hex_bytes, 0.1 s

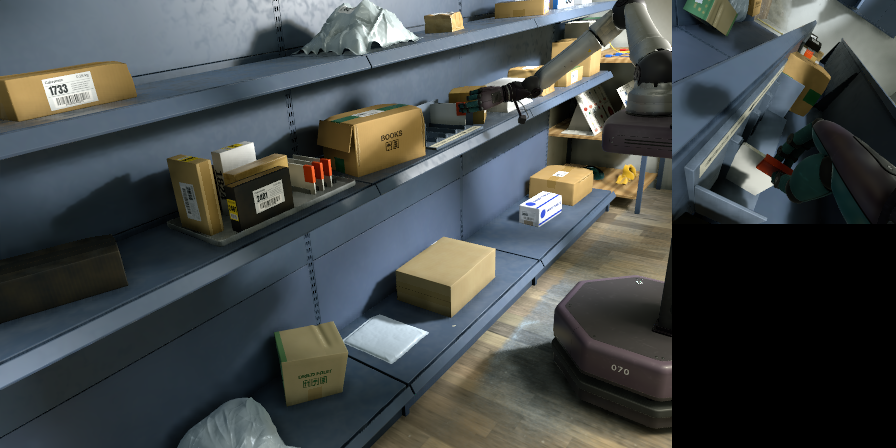R 416 381 1867, -78 18 60, -61 -1 -79, 6, tips 15 35 124, 23 56 125, 6 56 125, -10 43 56, -22 42 51. Base. Camera 1258, -4 39 92, 99 10 0

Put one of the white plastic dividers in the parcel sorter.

81A8098088007CB7DEFFF800800800800800800800800800800800800800800800800800800
